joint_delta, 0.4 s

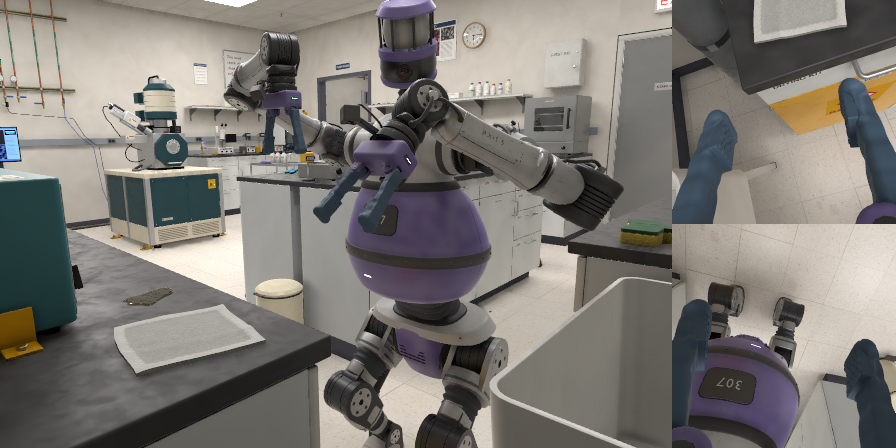R joints 122 20 -92 91 -60 98 -107, 428 -57 1107, 0 0 -100, 0 -100 0, 100. L joints 67 52 -45 99 55 -78 31, 636 334 1025, 72 -7 -69, -9 -100 0, 79. Torso joints 157. Camera 1088 770 1130, -69 -70 -19, -71 71 -2

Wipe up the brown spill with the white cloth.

R514578494568510506491500 L553359455340433525476489
